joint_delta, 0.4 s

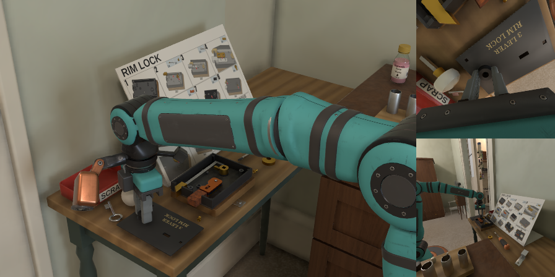R joints -23 8 100 0 71 -73, 673 265 27, 1 0 -100, -99 -11 -1, 24. Base. Camera -201 497 725, 79 -35 -50, -40 -92 1

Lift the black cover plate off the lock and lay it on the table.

R500503507502494492476 B500500500
